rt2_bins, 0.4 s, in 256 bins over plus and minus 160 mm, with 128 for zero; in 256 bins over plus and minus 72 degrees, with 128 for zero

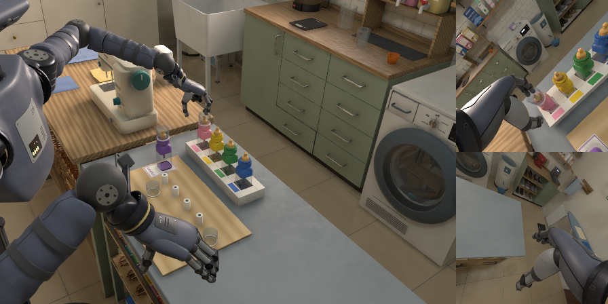R 473 -385 379, 0 0 -100, 100 0 0, 96, tips 15 -12 123, 21 106 124, 4 106 125, -13 107 122, -28 104 102. L 508 483 197, 2 0 -100, -96 -27 -2, 55, tips 15 -12 124, 24 -82 125, 6 -81 125, -10 -40 62, -22 -39 58. Base. Camera 507 -902 987, 7 82 -57, 100 -6 4

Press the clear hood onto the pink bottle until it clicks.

0 123 125 127 128 128 128 0 128 128 128 128 128 128 128 128 128 128 128 128 128 128 128 130 130 110 128 128 128 108 128 128 128 128 128 128 129 127 128 128 128 130 128 129 129 128 128 128
